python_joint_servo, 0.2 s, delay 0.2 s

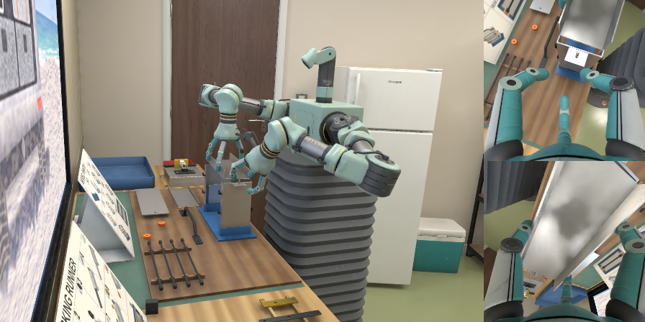R joints 101 12 -86 106 141 -118 135, 409 7 246, 1 -4 -100, 100 1 1, 133, tips 0 -61 154, 66 46 144, -67 47 144. L joints 60 73 -47 129 127 -79 124, 404 219 240, 22 -62 -75, -69 -64 33, 56, tips 0 36 146, 31 -18 146, -31 -18 147. Torso joints 414. Base. Camera 831 1426 611, -31 -92 -23, -95 31 4
right.servo_j([1.768, 0.209, -1.494, 1.857, 2.469, -2.059, 2.348])
right.gripper.move(0.133)
right.move_thumb(0.000, -0.061, 0.154)
right.move_index(0.066, 0.046, 0.144)
right.move_middle(-0.067, 0.047, 0.144)
left.servo_j([1.054, 1.268, -0.828, 2.245, 2.214, -1.381, 2.163])
left.gripper.move(0.056)
left.move_thumb(0.000, 0.036, 0.146)
left.move_index(0.031, -0.018, 0.146)
left.move_middle(-0.031, -0.018, 0.147)
torso.move(0.414)
base.move(0.000, 0.000, 0.000)

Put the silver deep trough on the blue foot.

right.servo_j([1.750, 0.209, -1.500, 1.864, 2.446, -2.051, 2.348])
right.gripper.move(0.118)
right.move_thumb(0.000, -0.037, 0.155)
right.move_index(0.065, 0.035, 0.146)
right.move_middle(-0.065, 0.036, 0.147)
left.servo_j([1.053, 1.269, -0.828, 2.245, 2.214, -1.381, 2.162])
left.gripper.move(0.057)
left.move_thumb(0.000, 0.037, 0.146)
